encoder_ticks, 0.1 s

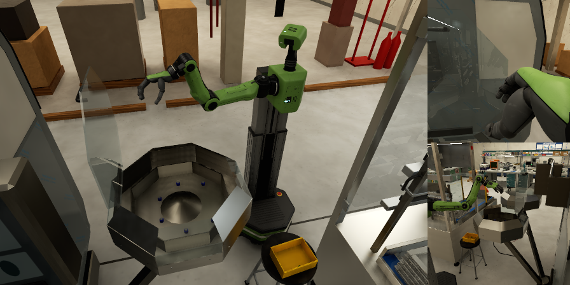R joints 76 74 72 -97 55, 329 -784 1530, 46 -42 -79, -37 -89 26, 51, tips 15 14 124, 21 80 125, 4 80 125, -12 80 121. Torso joints 855. Camera 1379 -743 2072, -78 18 -61, 22 97 0
2908,2886,2868,947,2675,51,15,14,124,21,80,125,4,80,125,-12,80,121,855

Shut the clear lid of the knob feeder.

2968,2917,2787,1027,2635,51,15,14,124,21,80,125,4,80,125,-12,80,121,855
